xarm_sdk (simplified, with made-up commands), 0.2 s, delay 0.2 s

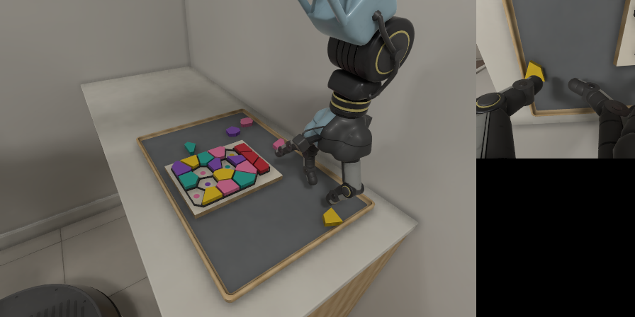R 845 -196 80, 0 0 -100, 3 100 0, 37, tips 0 -31 176, 30 124 157, 0 29 178, -30 125 157. Camera 508 -448 444, 37 70 -62, 89 -45 2
arm.set_servo_cartesian([844.6, -196.0, 79.6, 179.9, 0.1, 178.4])
arm.set_gripper_position(209)
arm.move_thumb(0.0, -31.5, 175.7)
arm.move_index(30.3, 124.3, 157.2)
arm.move_middle(0.0, 29.3, 178.0)
arm.move_ring(-30.3, 124.8, 157.0)

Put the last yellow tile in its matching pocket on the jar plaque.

arm.set_servo_cartesian([854.6, -235.0, 70.2, 180.0, 0.1, 195.4])
arm.set_gripper_position(210)
arm.move_thumb(0.0, -31.2, 176.0)
arm.move_index(30.3, 124.6, 156.9)
arm.move_middle(0.0, 29.1, 178.1)
arm.move_ring(-30.3, 124.7, 157.1)
